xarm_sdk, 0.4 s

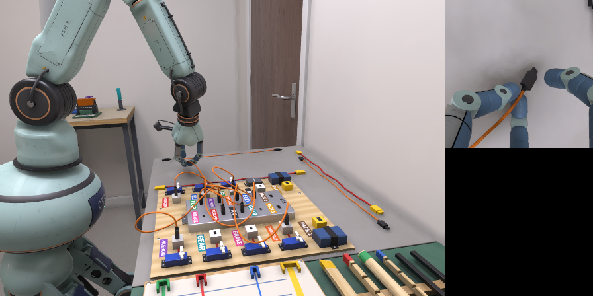R 325 43 41, -8 33 -94, 74 65 17, 20, tips 0 -8 146, 33 19 147, -7 5 147. Base. Camera 302 -831 367, 15 94 -31, 98 -17 -4
arm.set_servo_cartesian([325.2, 43.2, 41.3, 169.9, -17.1, 134.1])
arm.set_gripper_position(122)
arm.move_thumb(0.0, -8.1, 146.4)
arm.move_index(32.8, 18.7, 146.6)
arm.move_middle(-7.3, 4.7, 146.7)
base.move(0.0, 0.0, 0.0)

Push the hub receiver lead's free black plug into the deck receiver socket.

arm.set_servo_cartesian([325.0, 42.2, 48.8, 165.1, -24.6, 134.9])
arm.set_gripper_position(118)
arm.move_thumb(0.0, -7.0, 146.2)
arm.move_index(33.4, 19.0, 146.9)
arm.move_middle(-6.7, 3.6, 146.5)
base.move(0.1, 0.0, 0.0)
